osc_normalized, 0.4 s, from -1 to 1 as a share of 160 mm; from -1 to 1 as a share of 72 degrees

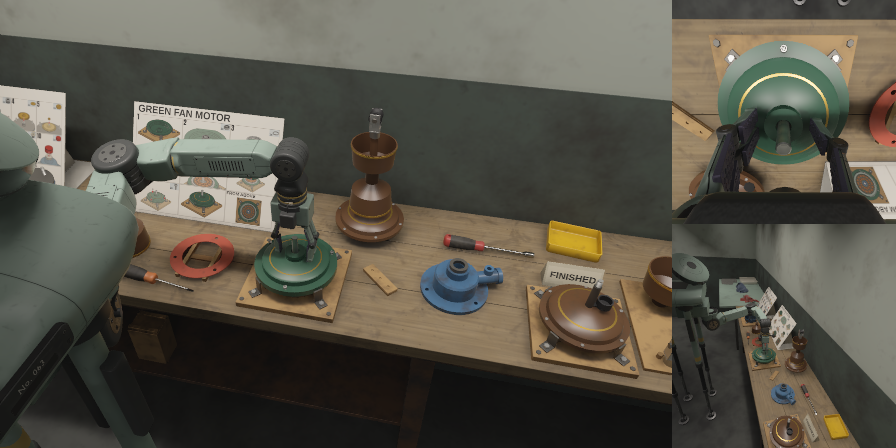R 620 -247 103, 0 0 -100, -1 100 0, 66. Base. Camera -224 -529 934, 74 16 -65, 22 -98 1

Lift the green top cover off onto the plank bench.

[0.003, 0.001, -0.004, 0.000, 0.000, 0.000, 0.67, 0.000, 0.000, 0.000]
